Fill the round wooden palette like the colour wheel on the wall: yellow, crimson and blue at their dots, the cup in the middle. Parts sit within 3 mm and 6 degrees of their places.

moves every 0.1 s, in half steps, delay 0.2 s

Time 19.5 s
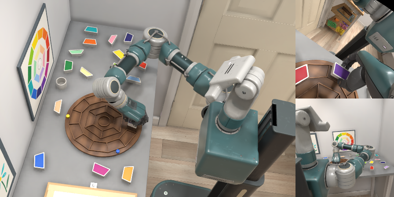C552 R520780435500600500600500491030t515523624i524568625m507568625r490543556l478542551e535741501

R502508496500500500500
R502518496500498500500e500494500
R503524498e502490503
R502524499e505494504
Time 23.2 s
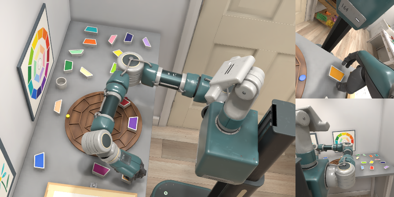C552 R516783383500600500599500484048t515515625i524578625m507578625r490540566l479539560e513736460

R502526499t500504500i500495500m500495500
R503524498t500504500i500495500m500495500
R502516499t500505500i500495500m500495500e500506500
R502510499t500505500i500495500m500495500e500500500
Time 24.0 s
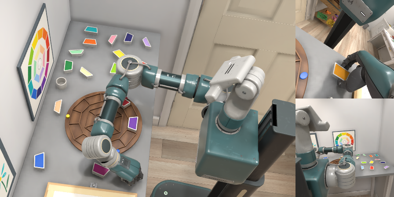C552 R516790383500600500599500485032t515521624i524568625m507567626r490540566l479539559e513740461

Rt501518496m500493497r500500497
Ri499491498m500491497r500500497l501501497
hold
R502492499r499500497l500500498
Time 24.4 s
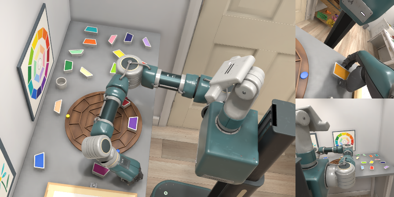C552 R516790383500600500599500484030t515523624i524568625m506568625r491540562l479539556e513740461

R500480500500504500500r499500497l500500498
R493462512500518500500
R486448526500538500500t502518496r500501498l500501498
R473446546500564500500e531470589
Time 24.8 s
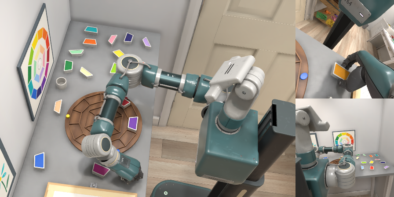C552 R515786384500600500598500480030t515523624i524568625m506568625r490540558l479540553e514738462

R465456561500586500500e546466608
R457474570500600500500r500501499l500501499
R456488571500604500500
R456496571502606499500e579484608
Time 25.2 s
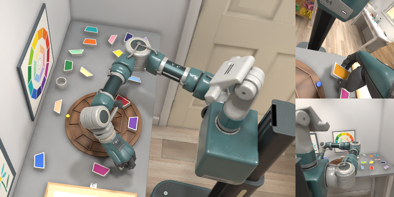C552 R508778396500600499572500431030t515523624i524568625m506568625r490541557l478541552e522733483

R456498571502606499500t501518496r500501499e581478593
R456500571501606502500e583476580
R456500571501606502500e582472568
R455500570500606500500e574466552
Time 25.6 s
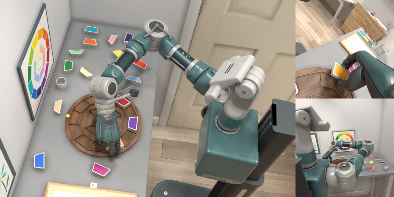C552 R498777412500600500505500400030t515523624i524568625m506568625r490542556l478542551e539729503

R453500571500606500500e565462539
R453500571502608499500e551468527
R454498573502608499500e536472515
R454500573503608501500
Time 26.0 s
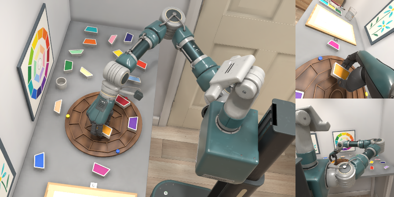C552 R489777427500600500436500424030t515523624i524568625m506568625r490543556l478542551e552722512

R451500572503608501500
R451498572503608501500
R451500572503606501500e471484478
R455504570503602501500e463484472
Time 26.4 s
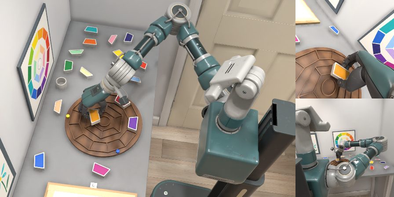C552 R479777443501600499401500488030t515523624i524568625m506568625r490543556l478542551e553718512

R459508562503592501500e458488468
R472510545502570499500e463498472
R482510528502546499500e475498480
R494506513502522499500e485502488
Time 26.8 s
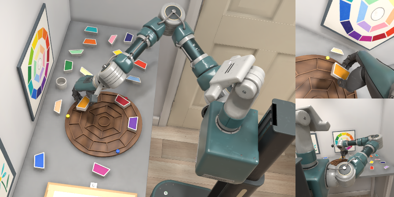C552 R471779455500600499413500549030t515523624i524568625m506568625r490543556l478542551e546716506

hold
hold
R501498497503500501500
hold
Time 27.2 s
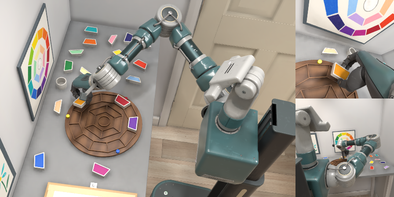C552 R470780457500600499418500557030t515523624i524568625m506568625r490543556l478542551e545716505

hold
R501510497500498500500
R501520497500496500500
R502528499
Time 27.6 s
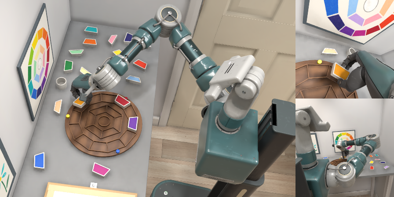C552 R469780457500600500418500557030t515523624i524568625m506568625r490543556l478542551e545716505

R502526499
R502520499
R502512496
R502504496
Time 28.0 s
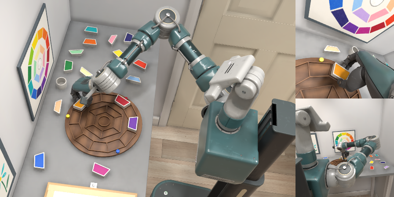C552 R469786458500600500417500556030t515523624i524568625m506568625r490543556l478542551e544719505

hold
R502500499
hold
hold
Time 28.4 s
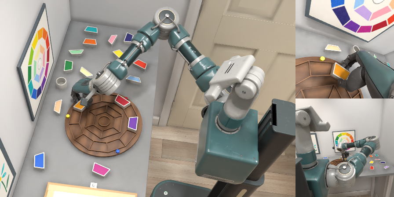C552 R469786457500600500417500556030t515523624i524568625m506568625r490543556l478542551e544719505

hold
Rt500509498i500496499m500496499
R501500497t499500500i500499500m500499500
Rt500499500i500501500m500501500
R501498497t500499500i500502500m500502500
R502490499t501499500i500503500m500502500
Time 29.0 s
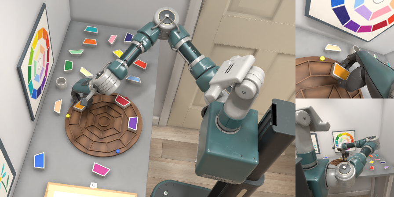C552 R469787457500600500417500556032t514521625i524568625m506568625r490543556l478542551e543719505

R502480499t500498500i500503500m500503500
R502466499t500493500i500508500m500508500r500500503l500499501
R503458501t500488500i500513500m500513500r500499504l501498505
R501462521500496500500t500485500i500516500m500516500r500497504l500499504e522486512
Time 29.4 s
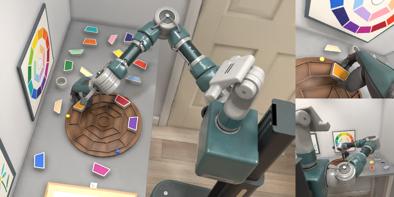C552 R469784458500600500417500556038t515519625i524572626m506572626r490543556l478541551e544718505

R502474547502492499500t500487500i500514500m500514500r500498505l500499502e537492524
R501486583502488499500r500499505l500500502e558508541
R501494612502486499500e569520548
R501500630503484498500e577526550
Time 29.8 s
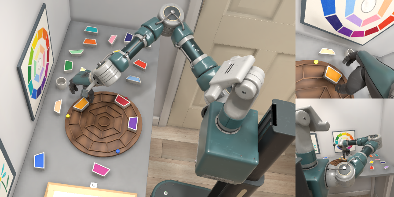C552 R469778464500600501415500553072t515503625i524591626m507590626r490540562l478540555e551717510

R499500634503482498500r500500502l500500502e572528542
R499498634503482498500e565528534
R499498634504482500500e558524527
R500498633504482500500l501499501e546522520
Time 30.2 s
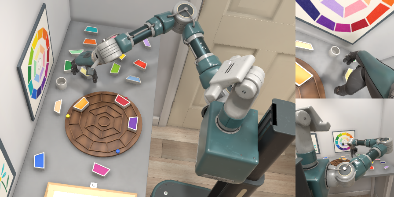C552 R469777491502600503409501543076t515501625i524592626m507592626r490540566l478540558e566722519

R500498636504482500500e536522515
R500498636504482500500e523518509
R500500636504482500500e510516505
R499498634506480501500e498514501
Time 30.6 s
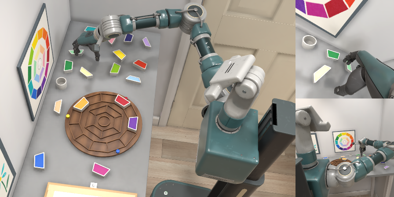C552 R469777520502600505405501531076t515501625i524592626m507592626r490540566l479539559e574726522

R499500634506480501500e479514497
R499508627506482501500e464518492
R500518614504484500500e451522487
R500520585504488500500
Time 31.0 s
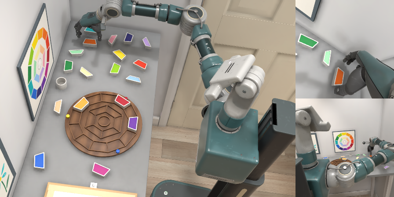C552 R468778549502600508402500518076t515501625i524592626m507592626r490540566l479539559e571729522

R501516554504492502500
R504506524
R504500507
hold
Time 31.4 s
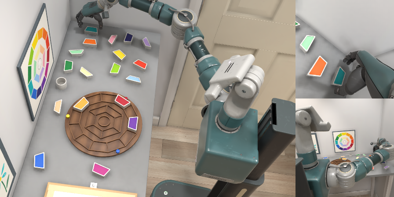C552 R468782565501599510401500511076t515501625i524592626m507592626r490540566l479539559e564732520

hold
hold
hold
R502496496
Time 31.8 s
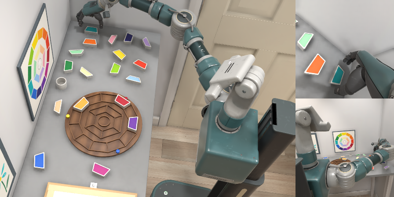C552 R468782565501599511401500511076t515501625i524592626m507592626r490540566l479539559e564732520

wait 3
R503506498t500503500i500496500m500495500
R504514500
R504524500t500503500i500496500m500495500
R504526500t500503500i500496500m500495500
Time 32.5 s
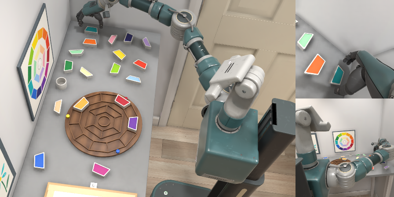C552 R468782565501599511401500511075t515502625i524591626m507591626r490540566l479539559e564732520

R504526500t500503500i500496500m500495500
R503520501t500503500i500496500m500495500
R502514499t500503500i500496500m500495500
R502506496t500503500i500496500m500494500
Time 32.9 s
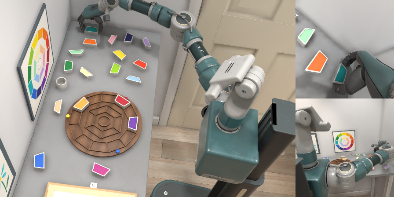C552 R469788566501599511401500511064t515505625i524586626m506584626r490540566l479539559e564734520

R502502496t500503500i500495500m500494500
Rt500503500i500495500m500494500
Rt500504500i500495500m500494500
Rt500502500i500499500m500498499
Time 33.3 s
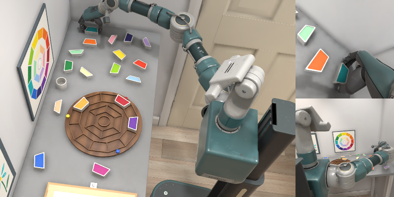C552 R468790566501599511401500511055t515509625i524581626m506577626r490540566l479539559e564736520

Rt501510499i499497499m500496498r500501498l500501499
Rt501517499i499494499m500494498r500500497l501500497
Rt501518498i499492499m500492498r500500497l501500497
Rt501519498i499490499m499490498r500500497l501500497
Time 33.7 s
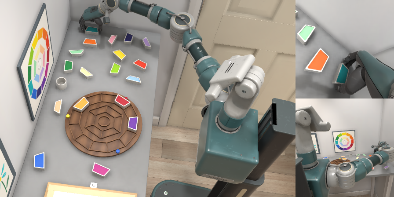C552 R468790566501599511401500511051t515510625i523579625m507574625r490540565l479539558e564736520

R502496496r500500497
R503488493r500500497l500500498
R504478488i500490499r500500497l500500498
R508458471
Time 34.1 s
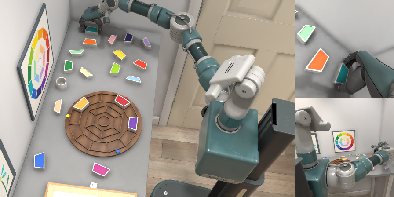C552 R468790566501599511401500511050t515511625i523578625m506574626r491540561l479539555e564735520

R510444449500500500500t500519498r499501497l500501498
R514442410e545466514
R518454381
R521472363r500501499l500501499
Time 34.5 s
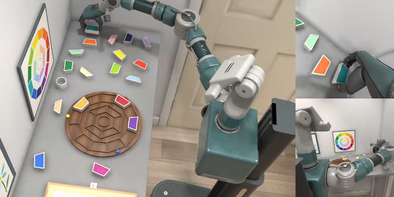C552 R470780556501599511401500511050t515511625i524578626m506574626r490541558l479540552e571730522

R522486357
R520496354
R520498354499498498500r500501499l500501499e510490501
R520498354
